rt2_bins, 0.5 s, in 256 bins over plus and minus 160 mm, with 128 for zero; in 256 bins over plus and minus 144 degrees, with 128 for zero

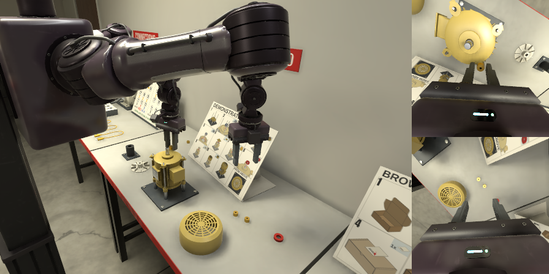R 446 -331 241, 0 0 -100, 87 -49 0, 56. L 405 -4 179, 0 0 -100, -20 98 0, 26. Base. Camera -110 -711 635, 64 64 -43, 71 -70 2

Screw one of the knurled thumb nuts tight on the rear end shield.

0 128 128 128 128 128 128 125 128 128 128 128 128 185 196 128 128 128
